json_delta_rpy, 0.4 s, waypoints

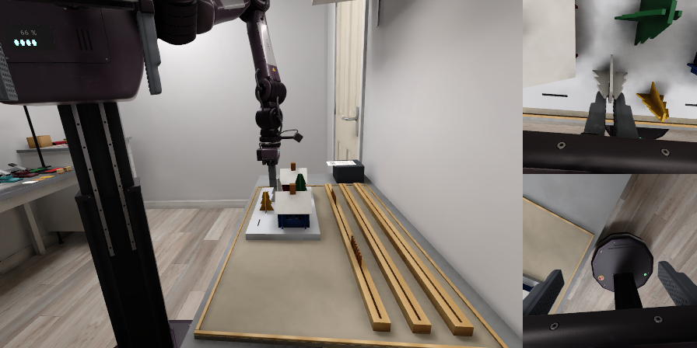R 438 69 378, 0 0 -100, 0 -100 0, 110. L 48 473 96, 0 0 -100, 83 -56 0, 8. Base. Camera 739 104 349, -87 41 -27, 45 89 -7

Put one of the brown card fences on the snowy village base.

{"right": {"position": {"x": -0.4, "y": -0.6, "z": 0.3}, "rotation": {"roll": 0.1, "pitch": -0.1, "yaw": 0.0}}, "left": {"position": {"x": 24.5, "y": 0.0, "z": 59.3}, "rotation": {"roll": 0.0, "pitch": 0.0, "yaw": 4.9}, "grip": 0.19}}
